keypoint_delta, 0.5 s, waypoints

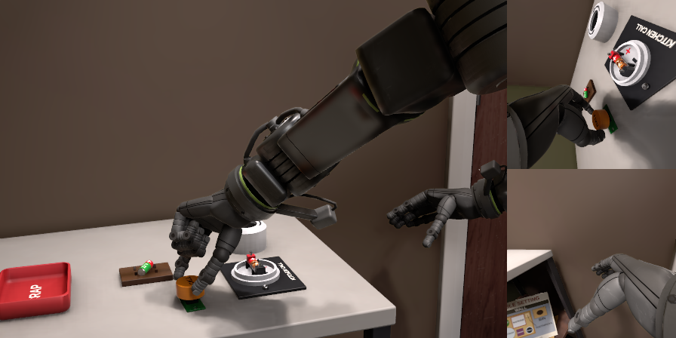R 251 378 1019, -77 60 -23, -37 -12 92, 81, tips 13 -10 103, 18 89 104, 3 90 105, -11 90 102, -24 88 86. L -79 315 699, -46 84 -30, 54 -1 -84, 20, tips 12 -17 104, 12 -62 106, 5 -38 53, -8 -35 47, -19 -35 43. Base. Camera 1207, 0 26 97, 100 2 0

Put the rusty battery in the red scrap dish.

R500500500501499500501499500 L500487499503500496497500506t500504500i500496500m500501510r500501505l501502506 B500500500
